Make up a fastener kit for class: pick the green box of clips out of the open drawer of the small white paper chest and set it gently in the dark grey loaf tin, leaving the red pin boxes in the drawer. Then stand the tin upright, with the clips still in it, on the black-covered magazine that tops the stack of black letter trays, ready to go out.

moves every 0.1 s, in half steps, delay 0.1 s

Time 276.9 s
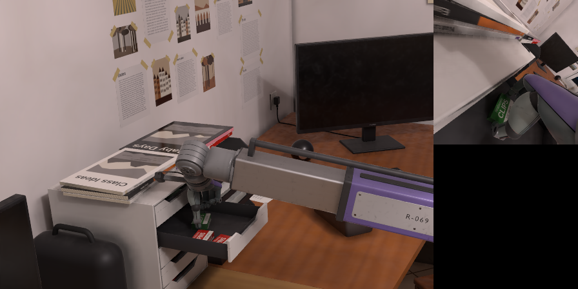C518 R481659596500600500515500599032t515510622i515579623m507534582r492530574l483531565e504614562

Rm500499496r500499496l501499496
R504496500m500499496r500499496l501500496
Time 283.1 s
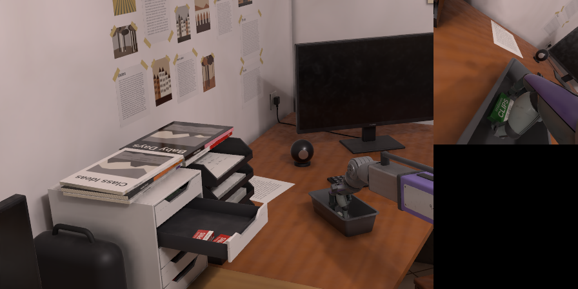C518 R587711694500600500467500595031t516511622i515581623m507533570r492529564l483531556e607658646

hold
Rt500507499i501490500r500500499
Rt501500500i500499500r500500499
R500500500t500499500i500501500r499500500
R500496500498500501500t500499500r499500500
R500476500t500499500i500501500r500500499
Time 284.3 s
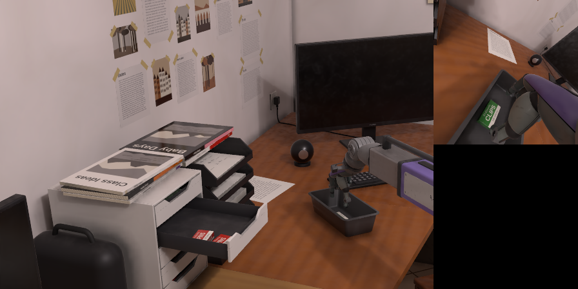C518 R587694694500600499467501595043t515504622i515589622m507534577r492529570l483531561e607645646

Rm499502507r500500505
Rt500501500m500501506r500501504l500501505
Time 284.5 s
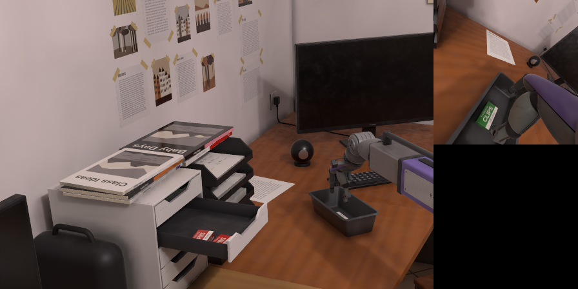C518 R587691694500600499467501595043t515505622i515590622m506536583r492530574l482531566e607641646

R500500500503500501500r500501503l500501502
Rr500501502l500501502
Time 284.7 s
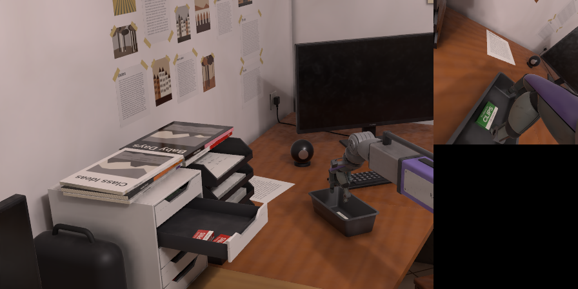C518 R587692694500600499467501595042t515505622i515590622m506536585r492530576l482531568e607641646

Rl500501502
Rr500501501l500501502
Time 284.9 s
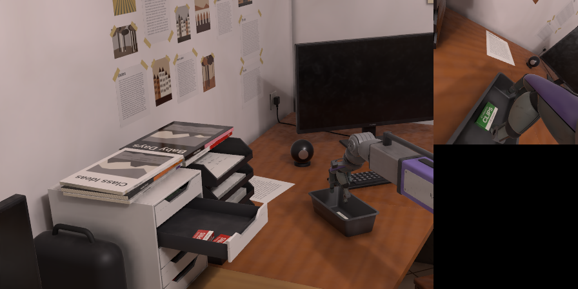C518 R587692694500600500467500595042t515505622i515590622m507536586r492531578l482532569e607642645

Rm500501501
Rt500496500i502504499m499506511r499501504l500500502
Rt500491500i504509498m498521527r498509524l499504513
Rt500487500i505512497m497552535r495537542l494523531
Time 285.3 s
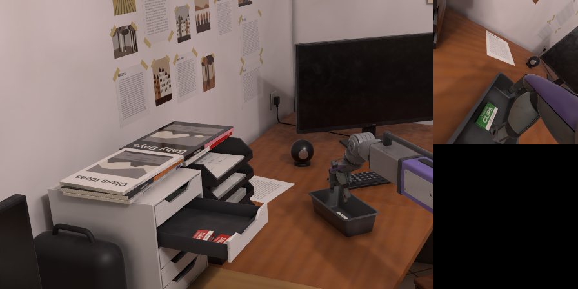C518 R587692694500600500467500595044t515505622i515590622m506537589r491532579l482533570e607642645

Rt500488500i504510498m498560526r496564537l490552532
Rm500547511r497564519l490559518
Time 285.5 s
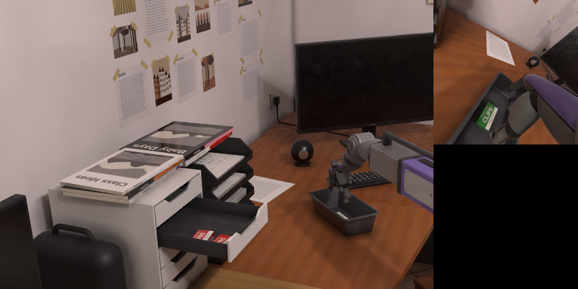C518 R587692694500600500467500595064t515498622i519598621m504556612r490540601l480537584e607642645

Rm500524500r500541501l493546500
Rm500510499r501517497l500522494
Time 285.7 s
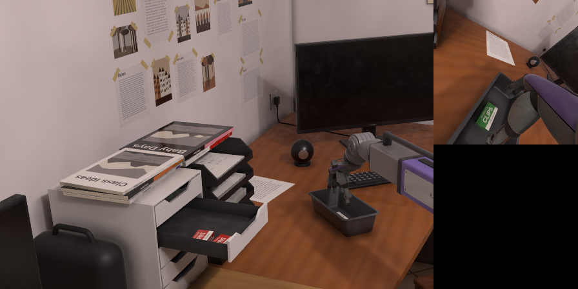C518 R587692694500600500467500595093t515491622i520603619m504596624r487587623l472576606e607642645

Rm500504499r501506498l501510495
R499498498500504500500t500503500i500497501m500497500r500499499l502496502
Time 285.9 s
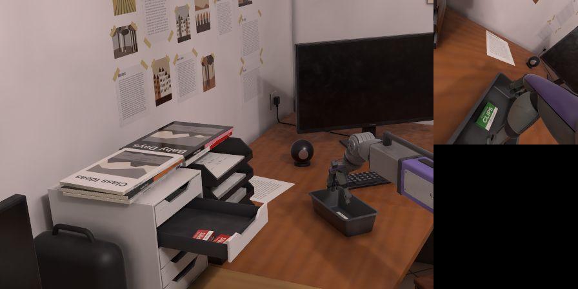C518 R587692694500600500467500595093t515490622i521603619m504603623r487603620l470596601e607642645

R496496497503510501500t500507500i500494502m500492500r500494500l501495503
R496496495505520502500t500510500i500491503m500489500r500491500
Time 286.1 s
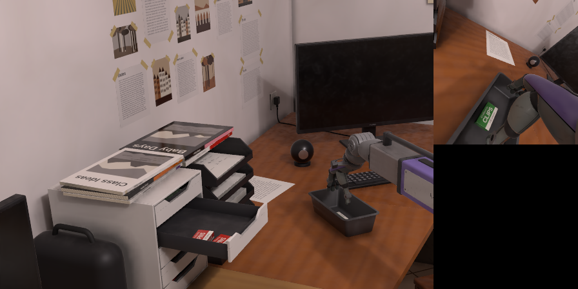C518 R587692694500600500468500595093t515491622i521603619m504604623r487604620l472599600e607642645

R492496493510530502500t500511500i500490503m500489500r500490500l500496502
R489496492512536501500t500510500i500489502m500489500r500489500l500494502
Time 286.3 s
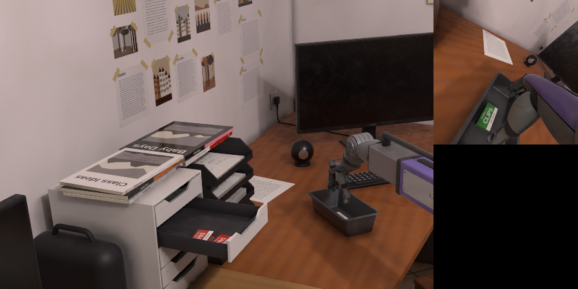C518 R587691694500600502474498597086t515497622i521598621m504597623r487599620l472594602e606642644

R488494493512538501500t500510500i500489502m500489500r500490500l500492503
R488494493512540501500t500510500i500489501m500489500r500490500l500491503
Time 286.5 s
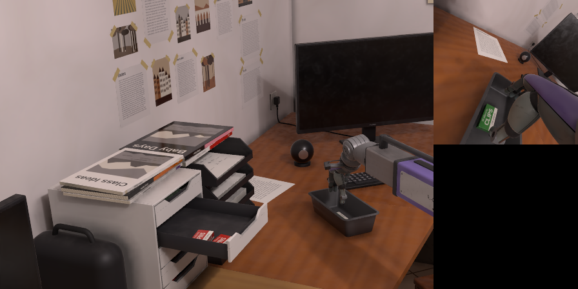C518 R586691694499600506486494599073t515503622i521591622m504591623r487592620l472591604e603643640

R488496493513540500500t500508500i500489500m500490500r500490500l500493502
R488496493513540498500t500507500m500495500r500495500l500497501
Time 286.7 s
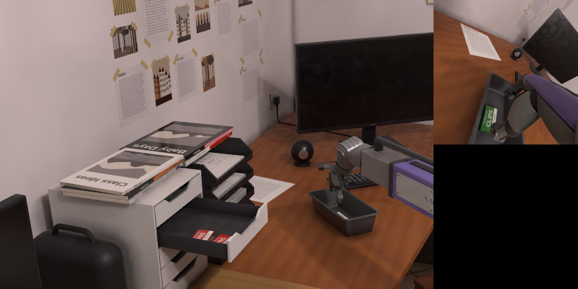C518 R585691693500600509500491600060t515509622i521584623m504584623r487586620l472586605e598643638

R488496493512538497500t500506500i500500499m500496500r500496500l500496501
R486496494512538497500t500505500i501500500r500497500
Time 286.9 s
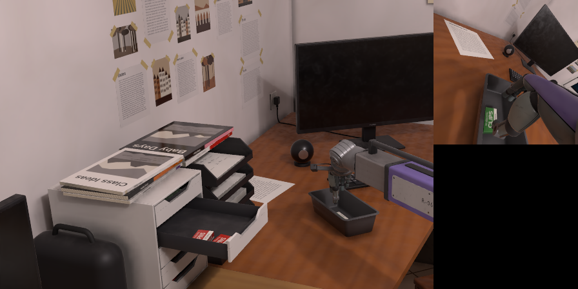C518 R584690693502599514513486598050t515513622i521578623m504579623r487581620l472582606e593644635

R486496494513540496500t500499499i500497500m500497499
R486496494513540496500t501509498i500490500m500495499
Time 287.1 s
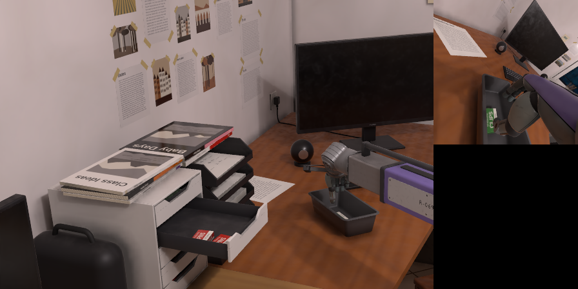C518 R582690692505598517526482595046t515517623i521579623m504577623r487579620l472580607e588645634

R488496493511540495500t500499500i500499500m500501500
R486496494510540493500t500501500i500499500m500501500
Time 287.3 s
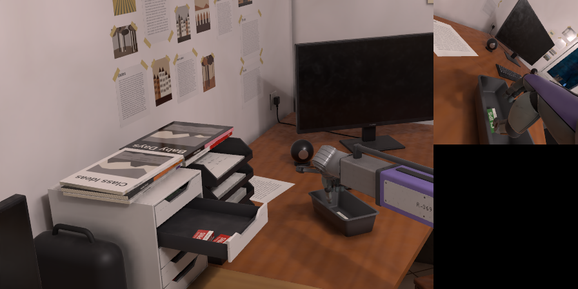C518 R581690692509597521539477589043t515517622i521575623m504576622r487578620l472579607e582646633

R486496494510540493500i500505500m500503500
R487496495509540491500m500501500
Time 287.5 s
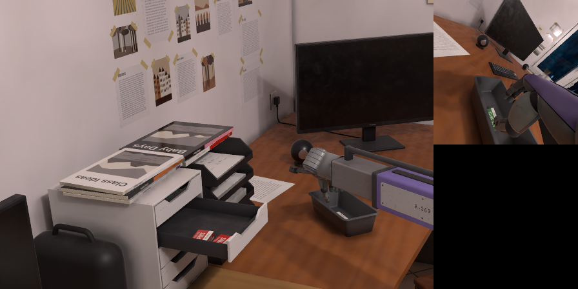C518 R580689691514596523550473582041t516519622i521574623m504576623r487578620l472579607e576647634

R487496495507538492500
R485496496507538492500
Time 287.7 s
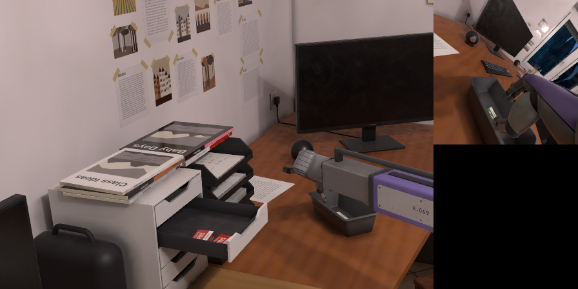C518 R579689691520595524560469573043t515518622i521576623m504577623r487578620l472579607e569649635

R486496494507538492500
R487496495506536490500
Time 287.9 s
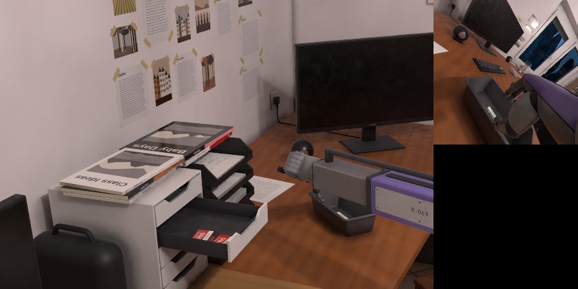C518 R578688690525594524569465564044t515518622i521577623m504577623r487578620l472579607e563650638

R489498496505530491500
R493498499504524494500
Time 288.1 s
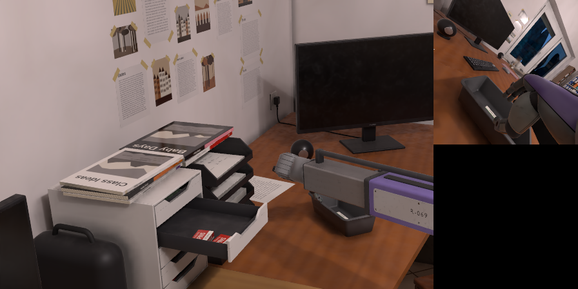C518 R576688690531592523575462554044t515518622i521577623m504577623r487578620l472579607e557651640

R497498499502516495500
R497498499501510497500
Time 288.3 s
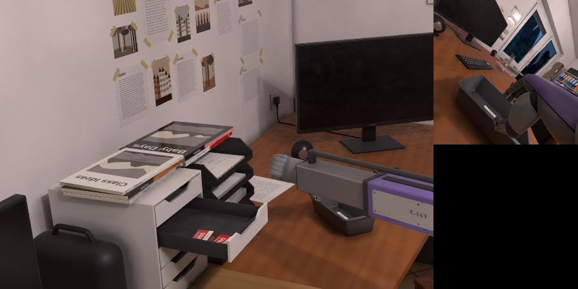C518 R576688690535591521579459546044t515518622i521577623m504577623r487578620l472579607e554652643

hold
hold
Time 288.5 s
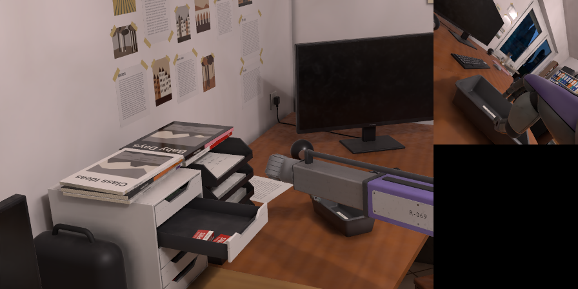C518 R575688690537591520580458543044t515518622i521577623m504577623r487578620l472579607e552652644

hold
hold
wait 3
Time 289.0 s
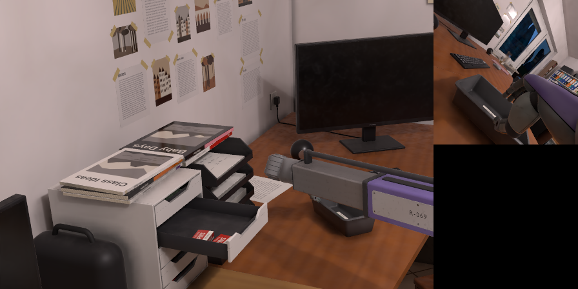C518 R575688690537591520580458543044t515518622i521577623m504577623r487578620l472579607e552652645

R502514499t500503500i500497500m500497500r500495500l500497501
R503532501t500505500i500495500m500495500r500494500l500495501
R504550503r500494499
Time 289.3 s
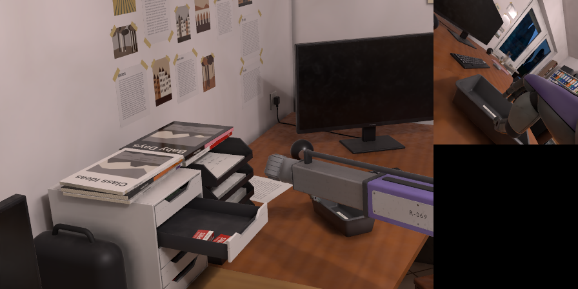C518 R575690690537591520580458543041t516519622i521576623m504576623r487576620l472578607e552655645

R504556505t499504500i500495500m500495500r500493499l501494500
R504554505t499504500i500495500m500495500r500494500
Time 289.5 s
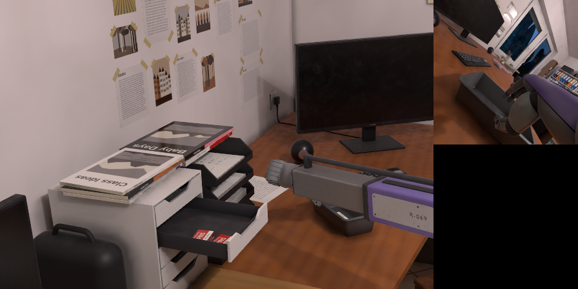C518 R575694690537591520580458543036t516522622i521573623m504573623r487573620l472575608e552657645

R506546504i500495500l500496500
R508534503t500504500i500495500m500496500r500496500l500494500
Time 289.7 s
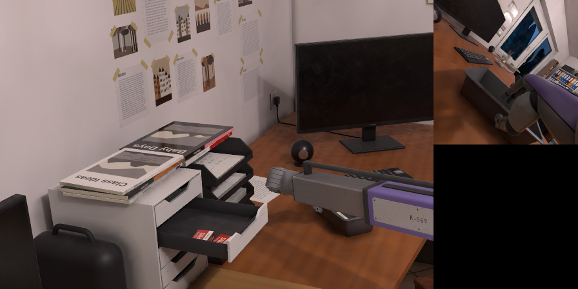C518 R576700691537591520580458543031t515524622i521570623m504570623r487568619l473571608e552663645

R505524502t500504500i500495500m500496500r500494500l500494500
R503512501t500504500i500495500m500496500l500495500
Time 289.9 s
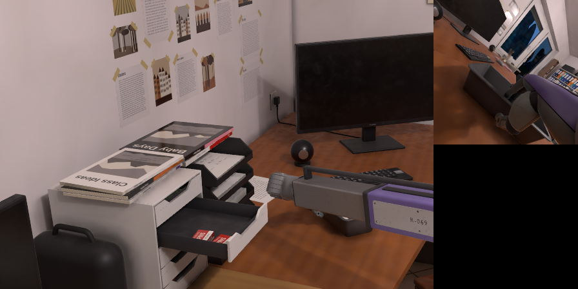C518 R576704691537591520580458543027t515526622i521567623m504568623r487566620l472569608e552666646

Rt500504500i500495499m500495500r500495500l500496500
Rt500505500i500499500m500496500r500495500l500496500
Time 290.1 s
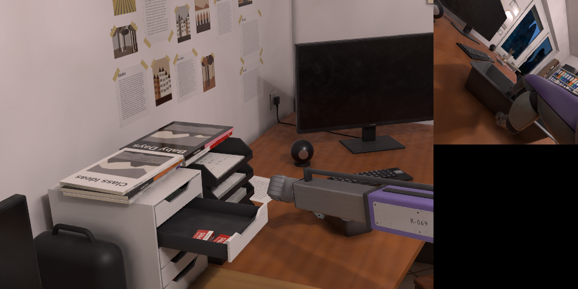C518 R577705691537591520580458543022t515528622i521565623m504565623r487562620l473565608e553667646

Rt500505500m500495500r500495500l500496500
Rt500505500m500495500r500495500l500496500
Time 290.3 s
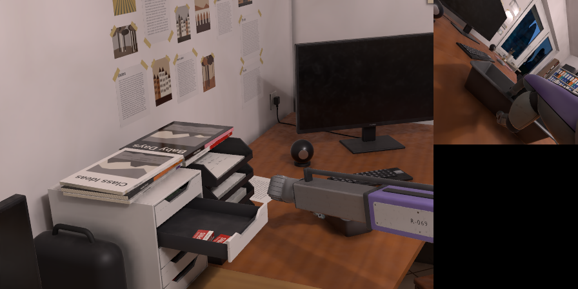C518 R577705691537591520580458543017t515531622i521563623m504563623r487560620l472563608e553667646

Rt500505500m500495500r500495500l500496500
Rt500504500m500495500r500495500l500496500
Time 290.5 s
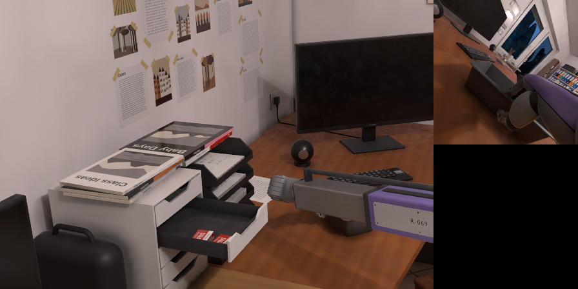C518 R577705691537591520580458543014t515534622i521565623m504560623r487557620l472560608e553667646

Rt500505500m500495500r500499500l500495499
Rt500505500m500495500l500495499
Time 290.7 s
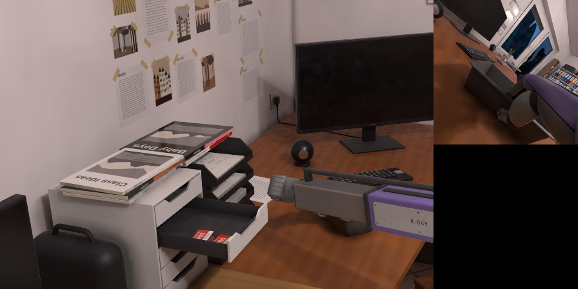C518 R577705691537591520580458543009t515536622i521565623m504557623r487554620l472558608e553667646

Rt500505500m500499500l500499500
Rt500505500m500501500l500504501
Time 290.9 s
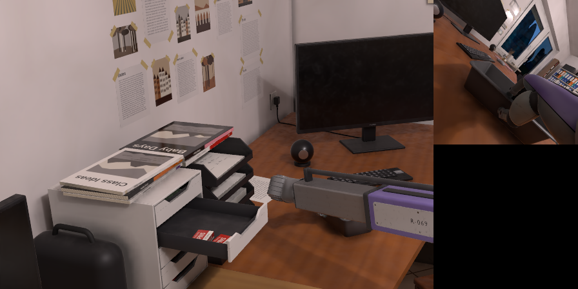C518 R577705691537591520580458543005t515539622i521564623m504555623r487554620l472555607e553667646

Rt501506497i500495499m500497498r500498499l501504501
Rt502517491i500488497m501492496r501497499l501498500
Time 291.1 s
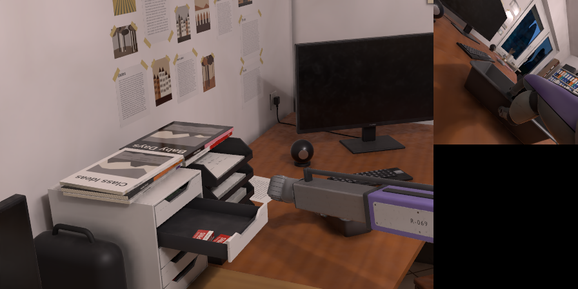C518 R577705691537591520580458543004t515541623i521564623m504556624r487555620l472557608e553667646

Rt504526484i499483495m501488494r501496498l500498500
R502498499t503525486i499486496m501489495l500498500
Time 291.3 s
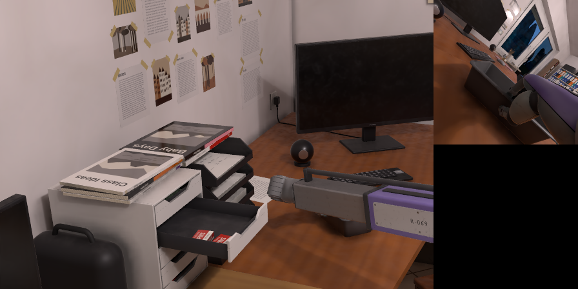C518 R577706691537591520580458543000t516543621i521559622m504554623r488553619l473556607e553668646

Ri499489497r500497499l500499500
Rt504527484i500488496m500489495r500497499l501498500
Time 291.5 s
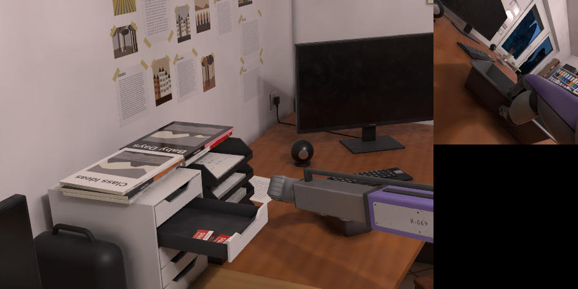C518 R577706691537591520580458543000t516543621i520558622m504554623r488553619l472556607e553667646

Rt504529483i500487496
hold
